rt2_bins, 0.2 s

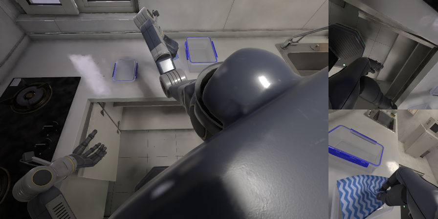R 488 -529 932, 9 -11 -99, -83 -55 -1, 0, tips 16 37 126, 17 52 126, 7 46 62, -10 44 55, -22 42 50. L 403 16 886, 31 -92 -25, 3 -26 97, 96, tips 15 9 124, 21 -103 125, 4 -102 125, -12 -103 122, -28 -100 105. Camera 79 -50 1453, 34 -36 -87, -73 -69 0

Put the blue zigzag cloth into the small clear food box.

0 124 130 126 129 131 123 255 128 128 128 128 128 128 128 128 128 128 128 128 128 127 129 128 129 128 123 135 133 0 128 128 128 128 128 128 128 128 128 128 128 128 128 128 128
